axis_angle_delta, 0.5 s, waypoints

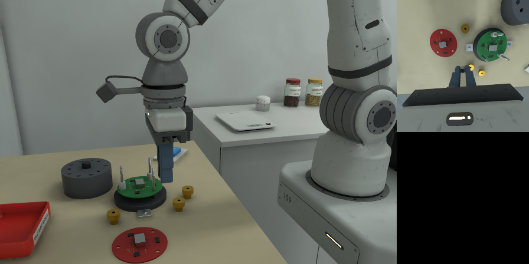R 454 11 93, 0 -1 -100, -1 -100 1, 11. Base. Camera 552 519 343, -28 -90 -32, -96 29 1

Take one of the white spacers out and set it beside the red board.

position: -0.1 0.8 -7.5; rotation: 0.89 -0.42 0.17 0.3; gripper: 0.7
base: 0.0 0.0 0.0
